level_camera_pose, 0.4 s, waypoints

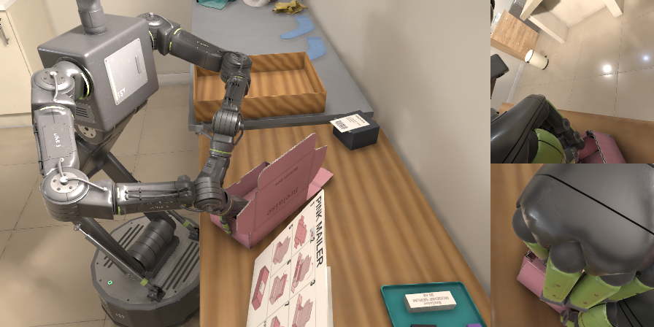R -60 827 756, -5 100 -5, 64 7 76, 5, tips 14 34 125, 22 55 125, 6 53 122, -13 57 122, -27 59 109. L -105 775 799, 21 97 -10, 65 -7 76, 0, tips 12 -40 120, 22 -41 122, 3 -47 122, -12 -51 122, -25 -50 108. Base. Camera 1639, -2 62 78, 100 3 0
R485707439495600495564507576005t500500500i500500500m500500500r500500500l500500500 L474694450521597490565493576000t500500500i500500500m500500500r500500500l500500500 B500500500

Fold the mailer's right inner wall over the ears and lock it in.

R485707439495600494564508576013t500496500i500504500m501504500r500504500l500504500 L474698450520598493565492575003t501505501i504490504m499493505r500499500l498498501
